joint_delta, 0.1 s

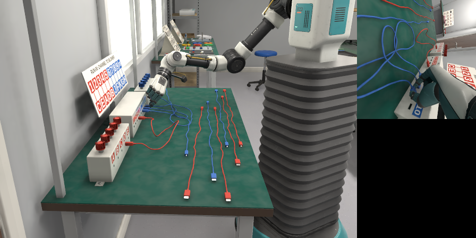R joints 30 21 72 46 -64 -92, 613 -356 50, 51 -27 -82, 37 93 -8, 2, tips 18 35 123, 16 59 126, 7 45 63, -10 43 56, -22 42 51. Torso joints 387. Base. Camera 1136 982 507, -42 -84 -35, -89 45 -1

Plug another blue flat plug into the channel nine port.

R522497470494491479498t500530486i506468484m500500500r500500500l500500500 B500500500
